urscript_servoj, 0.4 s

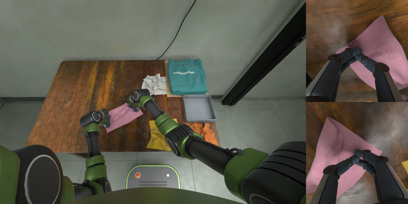R joints -33 26 54 30 -49 129, 551 131 28, 0 0 -100, -35 -94 0, 0, tips 0 -2 142, 12 3 146, -12 1 145. L joints 19 -11 99 25 -56 140, 444 304 28, 0 0 -100, 97 -24 0, 0, tips 0 3 144, 12 1 145, -12 -6 148. Torso joints 680. Base. Head 0 60. Camera 100 1 919, 50 0 -87, 0 -100 0
servoj([-0.5709, 0.4513, 0.9371, 0.5273, -0.8633, 2.2593]) # right
rq_move(255) # right
set_thumb([0.000, -0.002, 0.142]) # right
set_index([0.012, 0.003, 0.146]) # right
set_middle([-0.012, 0.001, 0.145]) # right
servoj([0.3267, -0.1846, 1.7363, 0.4288, -0.9801, 2.4396]) # left
rq_move(255) # left
set_thumb([0.000, 0.003, 0.144]) # left
set_index([0.012, 0.001, 0.145]) # left
set_middle([-0.012, -0.006, 0.148]) # left
set_torso([0.680])
set_base([0.000, 0.000, 0.0000])
set_head([-0.0007, 1.0493])

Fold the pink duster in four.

servoj([-0.5614, 0.4401, 0.9802, 0.5633, -0.9443, 2.1726]) # right
rq_move(175) # right
set_thumb([0.000, -0.032, 0.145]) # right
set_index([0.012, 0.028, 0.148]) # right
set_middle([-0.012, 0.030, 0.148]) # right
servoj([0.3368, -0.1515, 1.7152, 0.4396, -1.0024, 2.4204]) # left
rq_move(254) # left
set_thumb([0.000, -0.024, 0.126]) # left
set_index([0.012, 0.020, 0.133]) # left
set_middle([-0.012, 0.021, 0.133]) # left
set_head([0.0020, 1.0492])
